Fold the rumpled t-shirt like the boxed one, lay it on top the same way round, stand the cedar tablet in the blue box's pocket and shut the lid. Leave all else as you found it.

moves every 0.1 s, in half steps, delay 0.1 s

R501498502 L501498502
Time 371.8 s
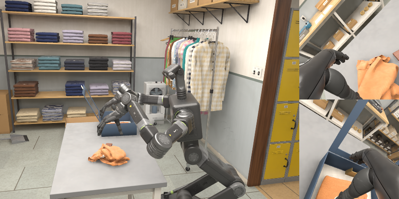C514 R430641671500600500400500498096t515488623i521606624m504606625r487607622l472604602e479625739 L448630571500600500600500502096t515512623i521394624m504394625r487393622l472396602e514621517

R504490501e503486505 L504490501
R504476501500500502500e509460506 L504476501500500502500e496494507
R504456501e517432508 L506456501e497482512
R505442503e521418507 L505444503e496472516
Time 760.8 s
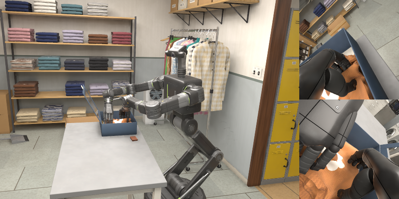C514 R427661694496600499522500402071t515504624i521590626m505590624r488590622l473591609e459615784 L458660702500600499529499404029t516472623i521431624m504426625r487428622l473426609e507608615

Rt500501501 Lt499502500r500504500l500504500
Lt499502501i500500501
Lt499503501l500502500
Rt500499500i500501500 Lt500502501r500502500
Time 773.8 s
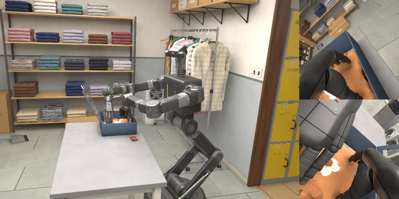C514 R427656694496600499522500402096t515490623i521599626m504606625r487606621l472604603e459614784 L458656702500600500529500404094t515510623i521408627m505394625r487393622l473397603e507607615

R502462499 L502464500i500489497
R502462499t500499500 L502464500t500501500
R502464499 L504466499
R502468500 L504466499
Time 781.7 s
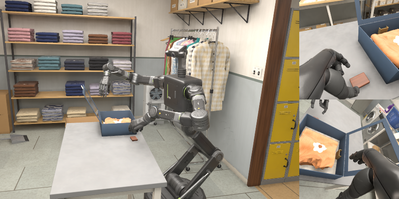C514 R414615734500600500492500400096t515488623i521605624m504606626r487606621l472604603e467596803 L478654639486584552596500526035t515488625i515420625m506456574r490460565l479461559e571608572

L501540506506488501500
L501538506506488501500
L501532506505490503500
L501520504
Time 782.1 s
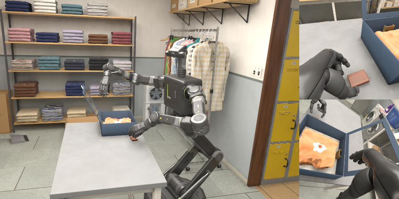C514 R414615734500600500492500400096t515488623i521605624m504606626r487606621l472604603e467596803 L478662640481582554594500534036t515488625i515419625m506456574r490460566l478461560e572614573

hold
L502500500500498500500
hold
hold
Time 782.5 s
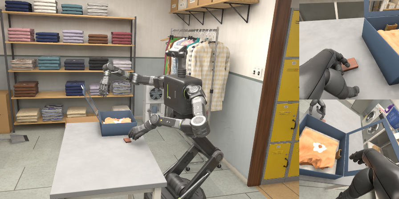C514 R414615734500600500492500400096t515488623i521605624m504606626r487606621l472604603e467596803 L477665641479581554593500537036t515488625i515419625m506456574r490460566l478461560e572617574

hold
L495498495
L488498489
L482498483
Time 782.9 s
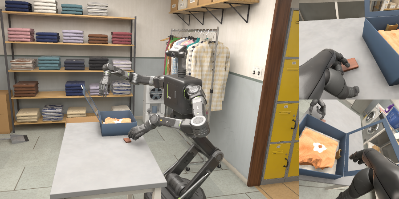C514 R414615734500600500492500400096t515488623i521605624m504606626r487606621l472604603e467596803 L477665640478581554593500537036t515488625i515419625m506456574r490460566l478461560e572617574

L478498482500498500500
L476498480
L476498480
L478498480498498501500
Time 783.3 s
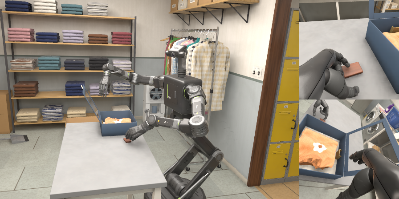C514 R414615733500600500492500400096t515488623i521605624m504606626r487606621l472604603e467596803 L472665637478581554593500538036t515488625i515419625m506456574r490460566l478461560e570616574

L480498483
L482498483
L483498485500498500500e488492499
L490500491
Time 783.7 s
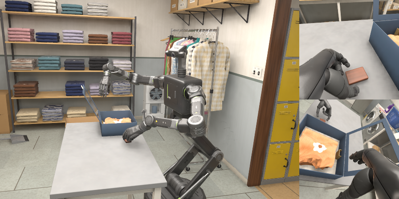C514 R414615733500600500492500400096t515488623i521605624m504606626r487606621l472604603e467596803 L468665634477582553592500539036t515488625i515419625m506456574r490460566l478461560e568616574

hold
hold
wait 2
L502500499
L502504500
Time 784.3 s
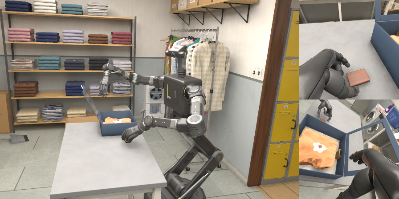C514 R414615734500600500492500400096t515488623i521605624m504606626r487606621l472604603e467596803 L467665633477582553592500539036t515488625i515419625m506456574r490460566l478461560e567615574

L502508500
L502508500
L502510500
L502510500
